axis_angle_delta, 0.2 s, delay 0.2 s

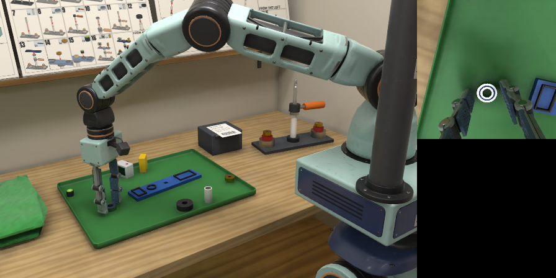R 501 429 29, 0 0 -100, 56 -83 0, 46. Base. Camera -451 705 568, 79 -49 -36, -53 -85 -2

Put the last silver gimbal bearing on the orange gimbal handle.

position: 0.0 0.0 -0.1; rotation: 0.75 -0.66 0.06 0.1; gripper: 2.7
